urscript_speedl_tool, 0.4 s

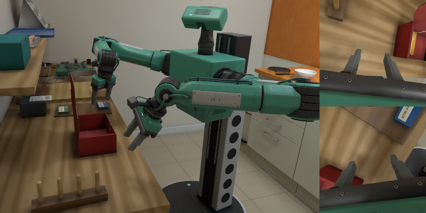R -260 433 1248, -21 97 14, 57 0 82, 75. L -78 408 798, -54 83 13, -32 -35 88, 49. Base. Camera 538, 1 34 94, 100 -4 0

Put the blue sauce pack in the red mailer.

speedl(in_tool([0.170, 0.183, 0.096, -0.24, -0.01, 0.95]), a=5) # right
rq_move(81) # right
speedl(in_tool([0.000, 0.001, 0.000, 0.00, 0.00, 0.00]), a=5) # left
rq_move(141) # left
set_base([0.000, 0.000, 0.000])
